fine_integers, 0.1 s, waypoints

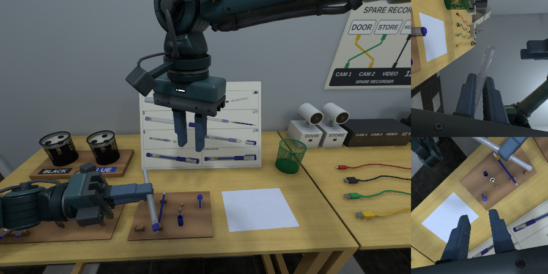R 410 13 245, 0 1 -100, 46 89 1, 27. L 376 105 149, 16 -99 -3, -25 -7 97, 11. Base. Camera 119 -4 439, 84 -3 -54, -4 -100 0
41006,1296,24467,7414,30507,97,2683,37607,10483,14918,16103,-844,3235,1089,0,0,0

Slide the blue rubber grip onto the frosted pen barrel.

40963,2782,15317,971,31367,25,2683,38359,16971,11423,15786,-10251,11540,0,-29,-24,0
